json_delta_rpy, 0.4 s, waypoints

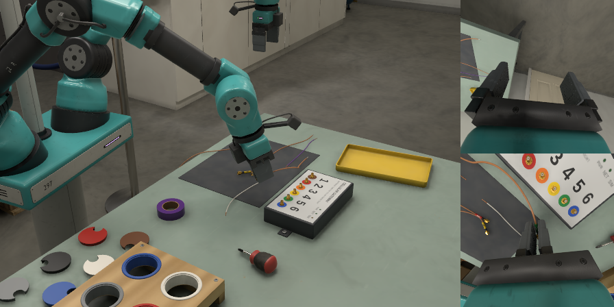R 751 -100 78, 25 18 -95, 68 -73 5, 8. L 534 441 201, 0 0 -100, 0 100 0, 94. Camera 1147 -1066 684, -39 79 -47, 90 43 -2

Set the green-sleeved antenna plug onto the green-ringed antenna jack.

{"right": {"position": {"x": 7.6, "y": -15.6, "z": 19.2}, "rotation": {"roll": 18.0, "pitch": -18.6, "yaw": -10.1}, "grip": 0.00}, "left": {"position": {"x": 0.0, "y": 0.0, "z": -0.1}}}
